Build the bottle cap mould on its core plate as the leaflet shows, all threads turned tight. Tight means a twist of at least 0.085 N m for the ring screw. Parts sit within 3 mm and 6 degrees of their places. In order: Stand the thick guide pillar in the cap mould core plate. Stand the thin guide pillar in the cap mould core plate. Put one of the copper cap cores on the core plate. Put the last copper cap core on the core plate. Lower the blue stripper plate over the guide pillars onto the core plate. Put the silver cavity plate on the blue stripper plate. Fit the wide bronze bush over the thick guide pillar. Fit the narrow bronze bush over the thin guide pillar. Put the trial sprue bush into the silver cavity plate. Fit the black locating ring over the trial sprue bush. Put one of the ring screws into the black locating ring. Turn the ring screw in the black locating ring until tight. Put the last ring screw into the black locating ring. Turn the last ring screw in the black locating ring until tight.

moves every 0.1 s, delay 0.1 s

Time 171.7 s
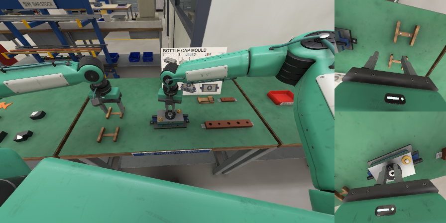C550 R505617350500600499600500495020e588533319 L437605338499600499400499495067e355546296

R500499498500442501500
R501499499500441500500
R501499499500441500500
R500499499500441501500
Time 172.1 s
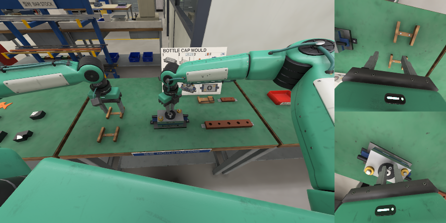C550 R505617350500600499568501573020e589537319 L437605338499600499400499495067e355546296

R501499499500441501500
R501499499500441501500e501507501
R501500499500442500500
R501499499500442500500
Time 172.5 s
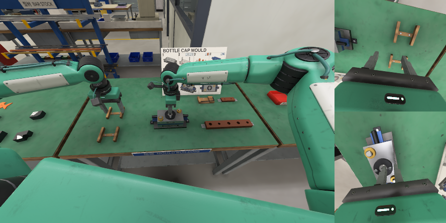C550 R505617350500600499487501599020e591541320 L437605338499600499400499495067e355546296

R501499498500441501500
R501499499500441501500
R501499499500441500500
R500499499500442500500e498504501
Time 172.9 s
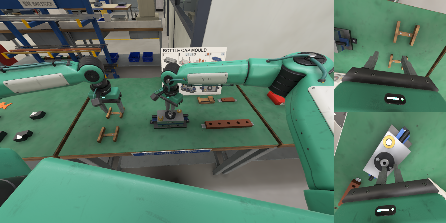C550 R505617350500600499416500554020e592544320 L437605338499600499400499495067e355546296

R500500498500441500500
R500499499500445500480
R501499499500465501500
hold
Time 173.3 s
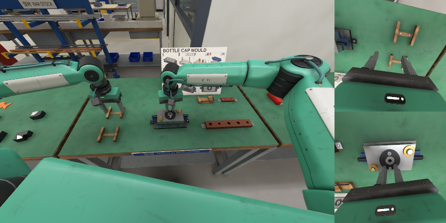C550 R505617350500600499404500472012e592546320 L437605338499600499400499495067e355546296

hold
hold
hold
R501499499500521499500
R501499499500542499500
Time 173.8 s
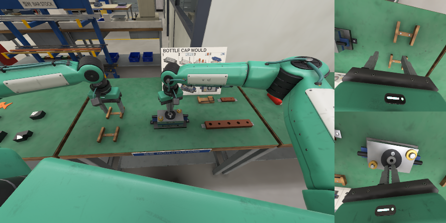C550 R505616350500600499408499462008e592547320 L437605338499600499400499495067e355546296

R501499499500551500500e498494500
R501499499501552500500
R501499499501551500500
R501499499500551500500
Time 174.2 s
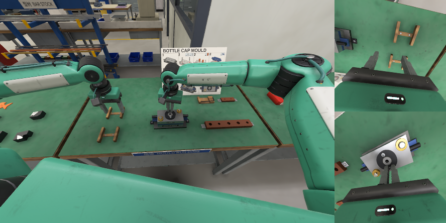C550 R505617350500600499404500530008e592545320 L437605338499600499400499495067e355546296

R501499499500552500500
R501499499500551500500e496493500
R501499499500551500500
R501499499500551499500
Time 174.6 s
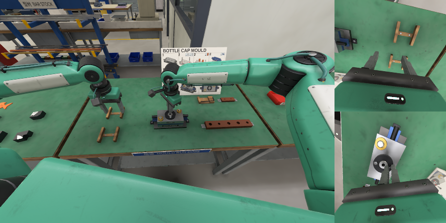C550 R505617350500600499451501587008e591542320 L437605338499600499400499495067e355546296

R501499499500552499500
R501499499500552500500
R501499499501551500500e498492499
R501499499501551500500
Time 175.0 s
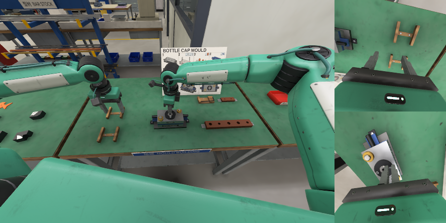C550 R505617350500600499526501597008e591540320 L437605338499600499400499495067e355546296

R501499499500552500500
R501499499500551500500
R501499499500551499500e495490499
R501499499500552499500
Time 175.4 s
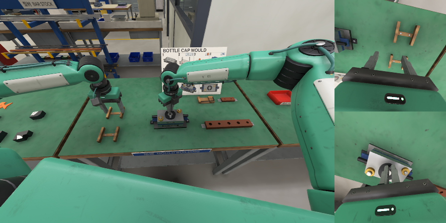C550 R505617350499600499585501552008e590536319 L437605338499600499400499495067e355546296

R501499499500552499500
R501499499500551499500
R501499499500551500500
R501499499501551500500e493487498
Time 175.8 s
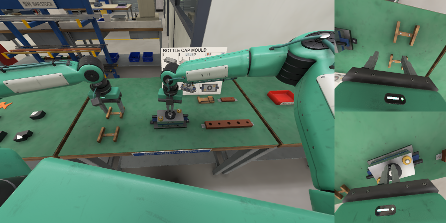C550 R505617350500600499598500479008e588532319 L437605338499600499400499495067e355546296

R501499499500546499500
R501499499500541499500
R501499499500538500500
R501499499500538500500
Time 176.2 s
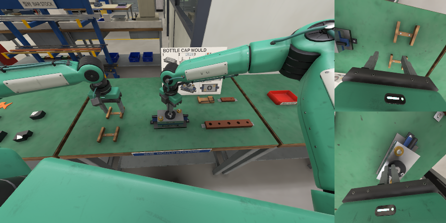C550 R505617350500600499562499422008e585527318 L437605338499600499400499495067e355546296

R501499499500538500500
R501499499500535499500
R501499499500522499500
R501499499500509500500
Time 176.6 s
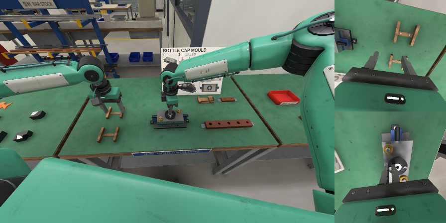C550 R505617350500600499509499400009e583523317 L437605338499600499400499495067e355546296

hold
hold
R501499499500500500513
hold
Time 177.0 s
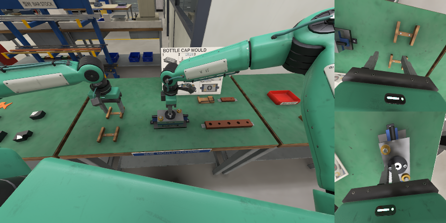C550 R505617350500600499505499400009e583523317 L437605338499600499400499495067e355546296

hold
hold
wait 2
R503489498500499500500
R506479496500498500503
